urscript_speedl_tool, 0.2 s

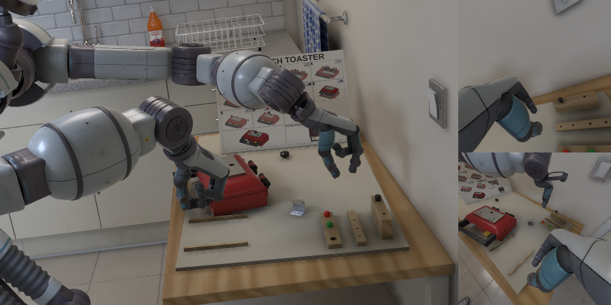R -142 585 1272, -34 91 23, 89 24 38, 7, tips 22 39 153, 24 78 155, 8 54 93. L 208 630 1475, 7 100 -5, -94 5 -32, 11, tips 21 -36 153, 23 -80 155, 9 -54 93. Base. Camera 754, -4 35 93, 99 11 0

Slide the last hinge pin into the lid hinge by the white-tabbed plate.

speedl(in_tool([-0.004, -0.072, 0.002, -0.21, -0.51, -0.40]), a=5) # right
rq_move(240) # right
set_thumb([0.000, 0.000, 0.000]) # right
set_index([0.000, 0.000, 0.000]) # right
set_middle([0.000, 0.000, 0.000]) # right
speedl(in_tool([0.198, -0.083, 0.073, 0.02, 0.02, -0.40]), a=5) # left
rq_move(230) # left
set_thumb([0.000, 0.000, 0.000]) # left
set_index([0.000, 0.000, 0.000]) # left
set_middle([0.000, 0.000, 0.000]) # left
set_base([0.000, 0.000, 0.00])
